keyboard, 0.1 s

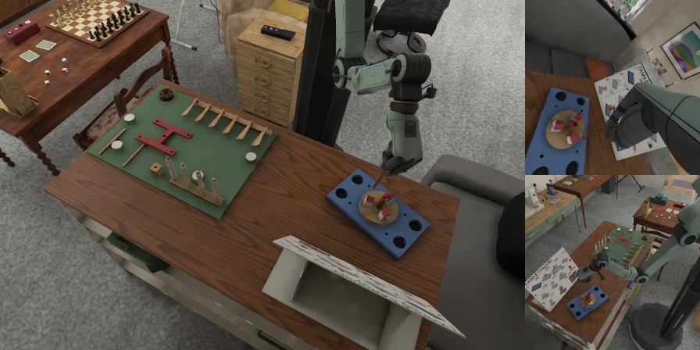R 355 732 530, -21 98 -3, 20 1 -98, 0, tips 19 43 148, 22 65 151, 8 54 76, -13 52 68. Base. Camera 1851, 2 82 57, 100 -2 0

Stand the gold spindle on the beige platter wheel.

> d10 f4 s2
